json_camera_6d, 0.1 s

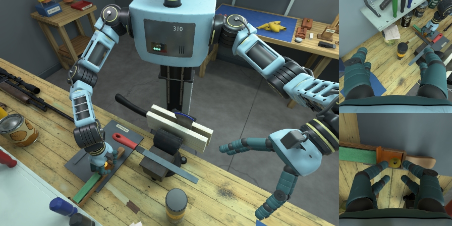R -249 208 722, 0 63 77, 39 -71 59, 27, tips 18 -22 131, 19 22 131, -19 21 131, -19 -21 131. L 153 131 364, -71 60 38, -31 -74 60, 112, tips 19 66 131, 19 -66 131, -19 -66 131, -19 66 131. Base. Camera 753, 0 -64 -77
{"right": {"position": [-0.249, 0.208, 0.722], "rotation": [-0.923, -0.300, 0.242, 0.386, -0.713, 0.586], "gripper": 0.027, "thumb": [0.018, -0.022, 0.131], "index": [0.019, 0.022, 0.131], "middle": [-0.019, 0.021, 0.131], "ring": [-0.019, -0.021, 0.131]}, "left": {"position": [0.153, 0.131, 0.364], "rotation": [-0.639, -0.312, -0.703, -0.306, -0.736, 0.604], "gripper": 0.112, "thumb": [0.019, 0.066, 0.131], "index": [0.019, -0.066, 0.131], "middle": [-0.019, -0.066, 0.131], "ring": [-0.019, 0.066, 0.131]}, "base": [0.000, 0.000, 0.000]}

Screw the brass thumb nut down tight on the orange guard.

{"right": {"position": [-0.249, 0.206, 0.724], "rotation": [-0.983, -0.146, 0.115, 0.185, -0.760, 0.624], "gripper": 0.027, "thumb": [0.018, -0.022, 0.131], "index": [0.019, 0.022, 0.132], "middle": [-0.019, 0.021, 0.131], "ring": [-0.019, -0.021, 0.131]}, "left": {"position": [0.153, 0.131, 0.365], "rotation": [-0.639, -0.312, -0.703, -0.306, -0.736, 0.604], "gripper": 0.112, "thumb": [0.019, 0.066, 0.131], "index": [0.019, -0.066, 0.131], "middle": [-0.019, -0.066, 0.131], "ring": [-0.019, 0.066, 0.131]}, "base": [0.000, 0.000, 0.000]}
